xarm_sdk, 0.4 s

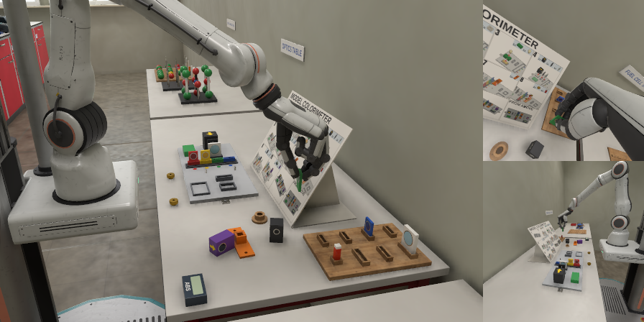R 578 -200 186, 2 -1 -100, 98 -21 2, 1, tips 21 55 176, 34 77 178, 9 78 178, -14 61 80, -31 59 72. Base. Camera 245 -1022 592, 21 89 -40, 97 -23 -1
arm.set_servo_cartesian([578.2, -199.7, 186.1, 178.9, 0.4, 77.8])
arm.set_gripper_position(5)
arm.move_thumb(21.5, 55.3, 175.9)
arm.move_index(33.7, 77.0, 178.2)
arm.move_middle(9.0, 77.7, 177.7)
arm.move_ring(-14.3, 61.1, 79.8)
arm.move_little(-31.0, 59.3, 72.4)
base.move(0.0, 0.0, 0.0)

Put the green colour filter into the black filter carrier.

arm.set_servo_cartesian([543.6, -151.7, 210.0, 179.5, 0.0, 68.8])
arm.set_gripper_position(0)
arm.move_thumb(23.4, 71.8, 170.0)
arm.move_index(31.8, 68.5, 175.1)
arm.move_middle(7.9, 70.1, 173.7)
arm.move_ring(-14.5, 61.5, 79.5)
arm.move_little(-30.2, 58.8, 72.9)
base.move(0.0, -0.1, 0.0)
